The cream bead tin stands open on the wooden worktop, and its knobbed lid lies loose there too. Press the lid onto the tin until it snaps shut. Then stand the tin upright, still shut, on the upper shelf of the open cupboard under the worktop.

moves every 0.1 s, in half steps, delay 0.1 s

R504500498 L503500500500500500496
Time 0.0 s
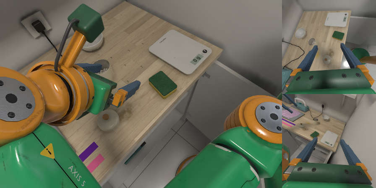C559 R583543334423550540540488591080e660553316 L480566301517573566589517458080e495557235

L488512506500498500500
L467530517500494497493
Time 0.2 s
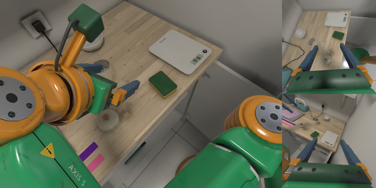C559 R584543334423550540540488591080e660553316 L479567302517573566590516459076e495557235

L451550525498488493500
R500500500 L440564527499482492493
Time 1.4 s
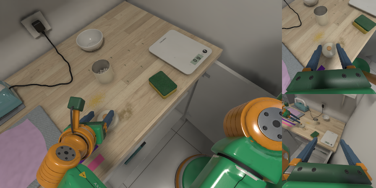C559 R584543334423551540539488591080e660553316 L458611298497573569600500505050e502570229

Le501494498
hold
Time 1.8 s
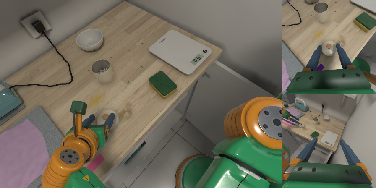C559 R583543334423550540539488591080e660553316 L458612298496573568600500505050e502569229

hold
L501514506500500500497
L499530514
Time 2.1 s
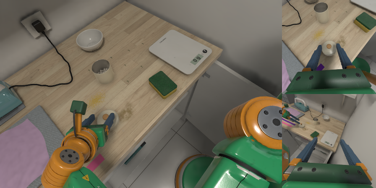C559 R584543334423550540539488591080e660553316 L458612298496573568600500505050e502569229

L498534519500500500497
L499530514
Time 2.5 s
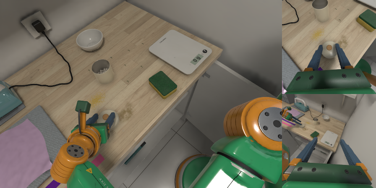C559 R583543334423551540539488591080e660553316 L457619301497573568600500505041e500572231

L502508501500500500497
L503502500
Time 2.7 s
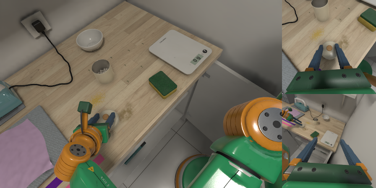C559 R584543334423550540539488591080e660553316 L457621302497573569600500505038e500573232

hold
L503500500500500500497
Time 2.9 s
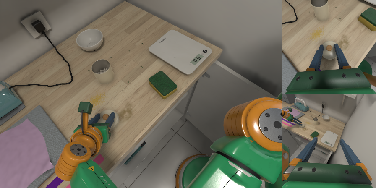C559 R584543334423550540540488591080e660553316 L457621302497573568600500505038e500573232

hold
L501498498500500500497
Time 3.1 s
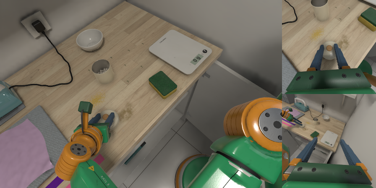C559 R583543334423550540540488591080e660553316 L457621302497573568600500505035e500573232

L501498498
L501498498500500500497
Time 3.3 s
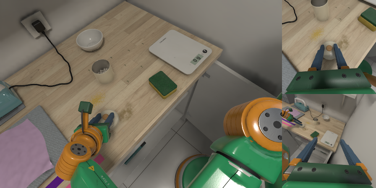C559 R583543334423550540539488591080e660553316 L457621302497573568600500505032e500573232

L503500500
L503500500502500501497
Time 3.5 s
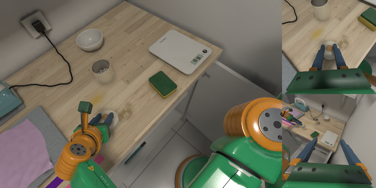C559 R584543334423550540539488591080e660553316 L457621302497573568600500505029e500573232

hold
L501498498500500500497
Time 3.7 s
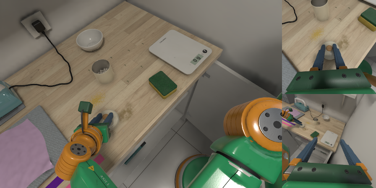C559 R583543334423550540539488591080e660553316 L457621302497573569600500505026e500573232

hold
L501500498499500502497
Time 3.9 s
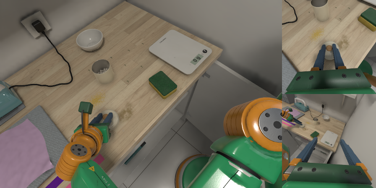C559 R584543334423550540539488591080e660553316 L457621302497573569600500505023e500573232

hold
L504500498500500500497
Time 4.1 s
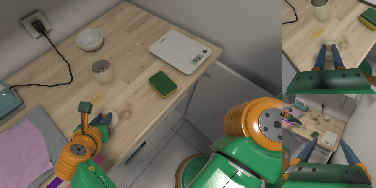C559 R584543334423550540539488591080e660553316 L457621302496573568600501505021e500573232

hold
L503500500500500500497
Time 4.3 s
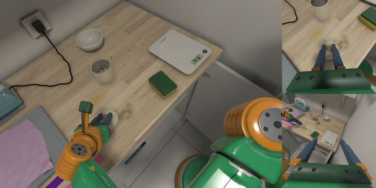C559 R584543334423550540540488591080e660553316 L457621302496573568600500505021e500573232

hold
L501500498500500500497
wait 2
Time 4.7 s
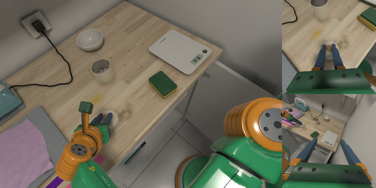C559 R584543334423550540539488591080e660553316 L457621302496573568600500505020e500573232

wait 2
L501476506500498500500
L499452514500496500500
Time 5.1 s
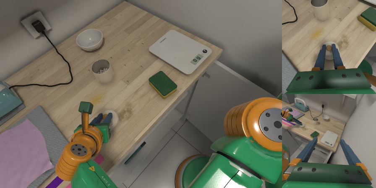C559 R584543334423550540539488591080e660553316 L457621302496573568600500505020e500572232

L497436533500492500500
L495430554500488500500
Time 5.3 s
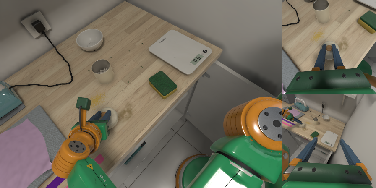C559 R583543334423550540539488591080e660553316 L456615304495573568600500507020e498568232

L490434573502486501500
L487444583502482501500e461472545
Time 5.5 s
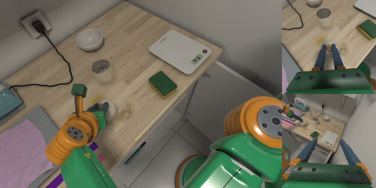C559 R584543334423550540540488591080e660553316 L456607310492574567599500512020e495563235

L487456583503482500500e463478549
L489468577504482501500
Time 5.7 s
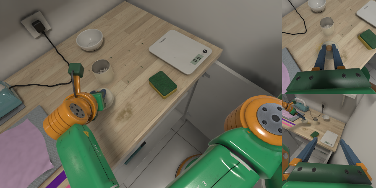C559 R584543334423550540540488591080e660553316 L454602319488574566598500518020e491561241

L491480566503484502500
L493488555503488502500
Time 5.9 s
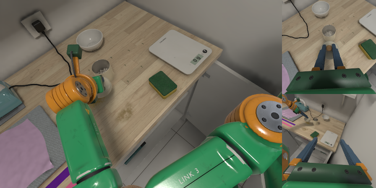C559 R583543334423550540540488591080e660553316 L452599329483574565597500525020e488559246

L497492533
L500496510503496500500
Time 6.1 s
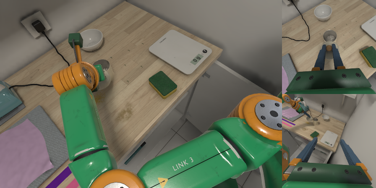C559 R584543334423550540540488591080e660553316 L452599333481573565596500528020e486558249

hold
L502498497502500501500
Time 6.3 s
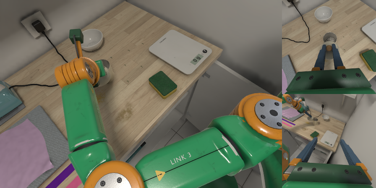C559 R584543334423550540540488591080e660553316 L451599333481573565596499529020e486558249

L502498501502500501490
L498500523500500500490
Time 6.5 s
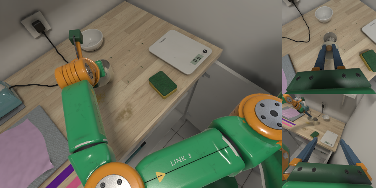C559 R583543334423550540539488591080e660553316 L451599333481573566596500528020e486558249

L493500545500500500490
L491500556
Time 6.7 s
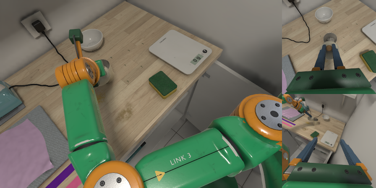C559 R584543334423550540540488591080e660553316 L451599338481573566596499528020e485558254

L491500556
L492502547
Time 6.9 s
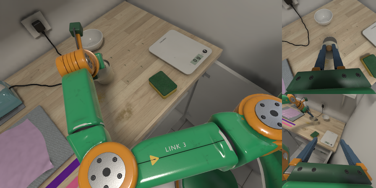C559 R583543334423550540540488591080e660553316 L450599343481573565596499528020e483558260

L495506536
L498510519
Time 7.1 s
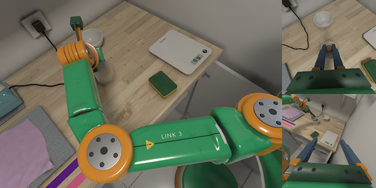C559 R583543334423551540540488591080e660553316 L449600348481573566596499528020e482558264

L501514506500500503500
L501516498
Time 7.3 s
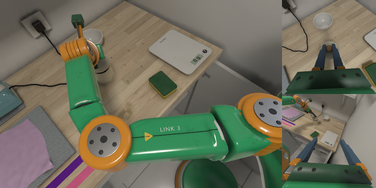C559 R584543334423550540540488591080e660553316 L448601350481573566596500529020e482558265

L504514498
L504514498
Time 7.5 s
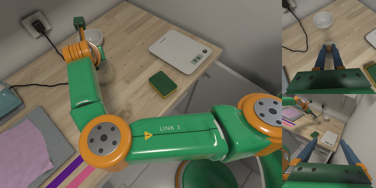C559 R584543334423550540540488591080e660553316 L448603350480573566596500528020e482559265

L502514497
L501514498
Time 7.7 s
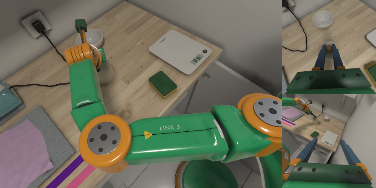C559 R584543334423550540540488591080e660553316 L448605350480573566596500529020e482559265

L502514497
L504514498
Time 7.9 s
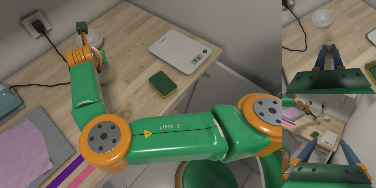C559 R583543334423550540539488591080e660553316 L448606350480573566596501528020e482559265

L502514497
hold
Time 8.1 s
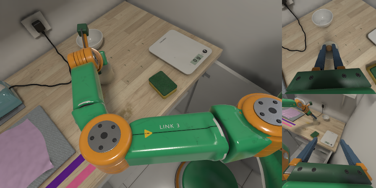C559 R584543334423550540539488591080e660553316 L448607350480572566596501529020e482559265

L502514497497500498500
hold
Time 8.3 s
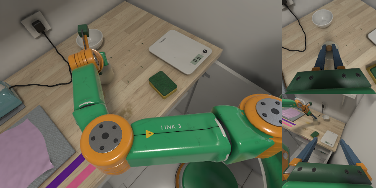C559 R584543334423550540540488591080e660553316 L448607350479572567596501529020e482559265

hold
hold
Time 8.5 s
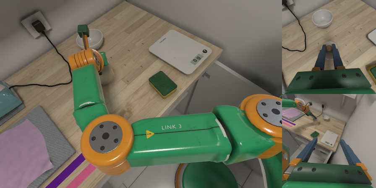C559 R584543334423550540539488591080e660553316 L448607350480572567596501529020e482559265

L501508498
L501504498497500498510
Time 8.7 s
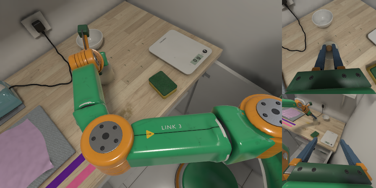C559 R584543334423550540540488591080e660553316 L448607349480572567596501529020e482559265

L501502498497500498508
hold
